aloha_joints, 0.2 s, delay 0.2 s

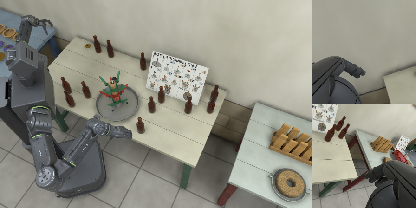R joints 138 86 -124 129 76 -72 45, 439 -328 437, 0 0 -100, 100 0 0, 81, tips 13 -10 103, 18 89 104, 3 90 105, -11 90 102, -24 88 86. L joints -48 43 86 68 70 -63 -5, 84 794 273, 25 -7 -97, -43 -90 -5, 81, tips 13 10 103, 20 -86 105, 6 -89 105, -8 -34 55, -18 -33 50. Torso joints 796. Base. Camera 467 -995 1727, 13 53 -84, 97 -26 -1
[-0.838, 0.751, 1.501, 1.180, 1.230, -1.096, -0.093, 1.00, 0.013, 0.010, 0.103, 0.020, -0.086, 0.105, 0.006, -0.089, 0.105, -0.008, -0.034, 0.055, -0.018, -0.033, 0.050, 2.407, 1.506, -2.157, 2.248, 1.325, -1.258, 0.778, 1.00, 0.013, -0.010, 0.103, 0.018, 0.089, 0.104, 0.003, 0.090, 0.105, -0.011, 0.090, 0.102, -0.024, 0.088, 0.086, 0.796, 0.000, 0.000, 0.000]

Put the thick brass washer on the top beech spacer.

[-0.840, 0.747, 1.502, 1.189, 1.229, -1.097, -0.088, 1.00, 0.013, 0.011, 0.104, 0.020, -0.088, 0.105, 0.006, -0.089, 0.105, -0.008, -0.033, 0.055, -0.017, -0.033, 0.049, 2.407, 1.509, -2.157, 2.246, 1.326, -1.257, 0.773, 1.00, 0.013, -0.010, 0.103, 0.018, 0.089, 0.104, 0.003, 0.090, 0.105, -0.011, 0.090, 0.102, -0.024, 0.088, 0.086, 0.796, -0.041, 0.075, -0.050]
